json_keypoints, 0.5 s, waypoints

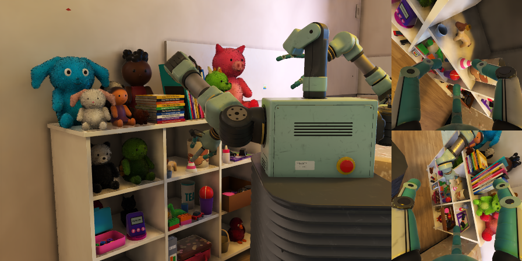R 439 -18 674, 6 85 -52, 92 15 35, 142, tips 0 -82 147, 71 41 147, -71 41 147. L 498 357 347, 55 53 -65, 46 46 76, 66, tips 0 41 147, 35 -20 146, -35 -20 146. Camera -971 277 657, 99 6 -14, 6 -100 -1
{"right": {"points": [431.7, -120.6, 736.3, 363.8, -30.5, 645.5, 513.5, -5.9, 702.7], "thumb": [0.0, -81.8, 146.7], "index": [70.7, 40.8, 146.7], "middle": [-70.7, 40.8, 146.7]}, "left": {"points": [431.8, 293.6, 424.5, 517.4, 376.4, 379.3, 478.3, 336.8, 314.0], "thumb": [0.0, 41.1, 146.6], "index": [35.4, -20.4, 146.4], "middle": [-35.4, -20.2, 146.4]}}

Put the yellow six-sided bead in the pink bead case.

{"right": {"points": [431.5, -119.9, 736.2, 363.7, -29.8, 645.4, 513.3, -5.2, 702.7]}, "left": {"points": [345.6, 424.8, 378.9, 464.2, 442.0, 335.6, 415.6, 407.0, 273.9], "thumb": [0.0, 40.9, 146.7], "index": [35.5, -20.3, 146.7], "middle": [-35.5, -20.6, 146.7]}}
